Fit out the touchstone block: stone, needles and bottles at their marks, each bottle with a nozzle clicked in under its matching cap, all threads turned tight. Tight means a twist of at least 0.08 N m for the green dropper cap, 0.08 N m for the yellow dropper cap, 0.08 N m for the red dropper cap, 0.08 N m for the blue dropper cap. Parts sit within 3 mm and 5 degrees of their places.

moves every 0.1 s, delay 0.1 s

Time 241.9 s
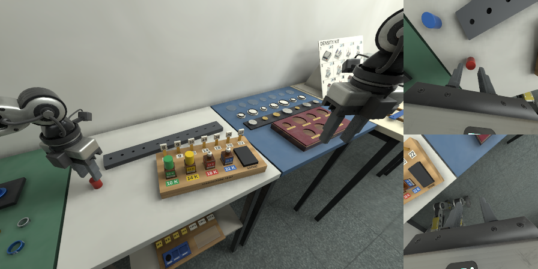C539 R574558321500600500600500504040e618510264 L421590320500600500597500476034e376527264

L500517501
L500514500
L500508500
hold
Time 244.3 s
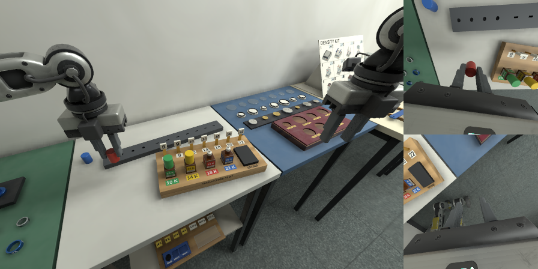C539 R574558321500600500600500504040e618509264 L446571323499600500595501532024e389518280

L547494507501469499500
L547494507501469500500
L547493507500469500500
L547493507500469499500
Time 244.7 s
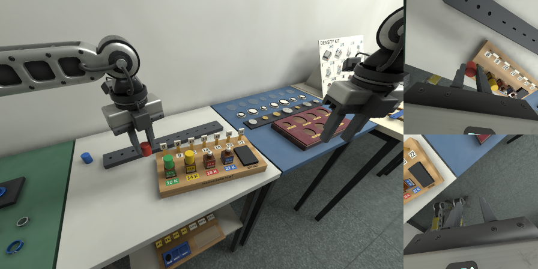C539 R574558321500600500600500504040e618509264 L467568327499600500570501571024e404515291

L547494507500468499500
L547494507500468500500
L547494507500469500500
L546495506501470500500
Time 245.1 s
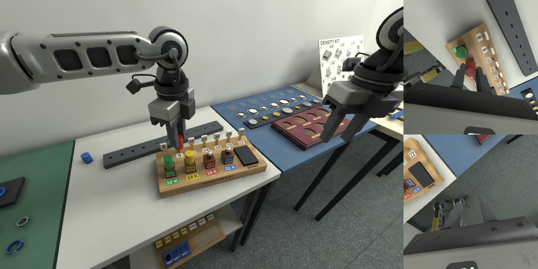C539 R574558321500600500600500504040e618509264 L488566330500600499529501596024e423512299

L542498506501472500500
L532507505500479499500
L521517504500486499500
L510520502500493500500
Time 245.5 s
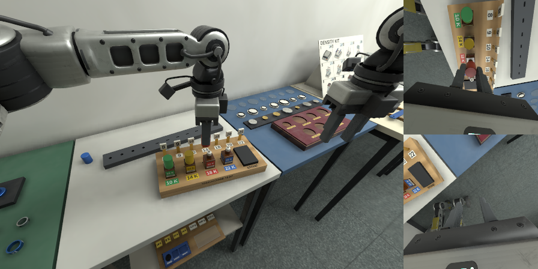C539 R574558321500600500600500504040e618509264 L502568332500600500496500600024e437512301

L503517500500497500500e502504501
L501510500
hold
hold
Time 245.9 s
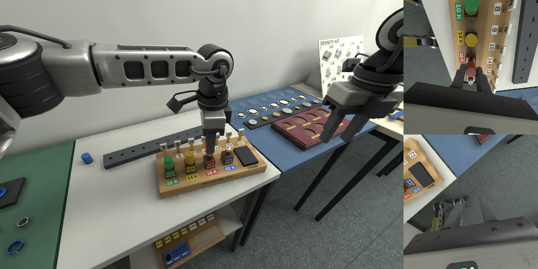C539 R574558321500600500600500504040e618510264 L503574332500600500494500600024e438514302

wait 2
L499504500
L499508500
L499508500
L500507500
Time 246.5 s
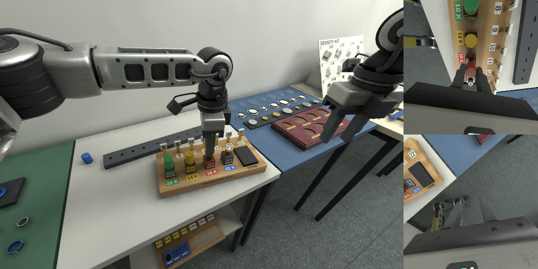C539 R574558321500600500600500504040e618510264 L503576332500600500494500600024e437515302

hold
hold
hold
L500500499
L500497499
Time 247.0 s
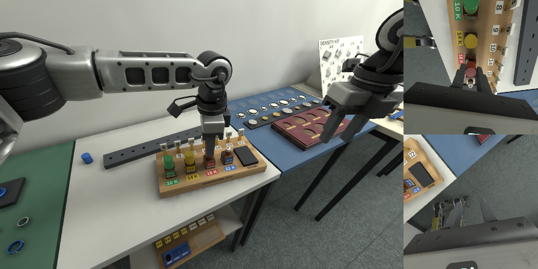C539 R574558321500600500600500504040e618510264 L503576332500600500494500600024e438515302

L500497500
hold
hold
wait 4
L500503500
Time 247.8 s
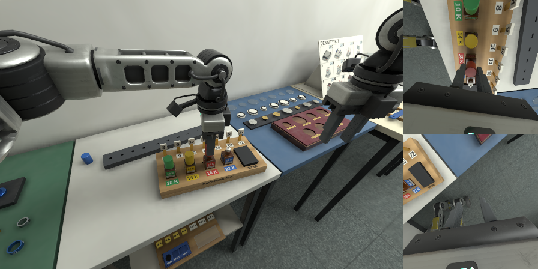C539 R574558321500600500600500504040e618510264 L503576332500600500494500600024e437515302

L500505500
L500504500
hold
hold
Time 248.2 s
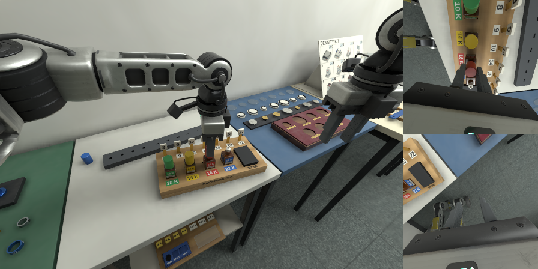C539 R574558321500600500600500504040e618510264 L503577332500600500494500600024e438516302

L500501500
L500502500
L500503500
L500502500501504500500
L500502500500523500500
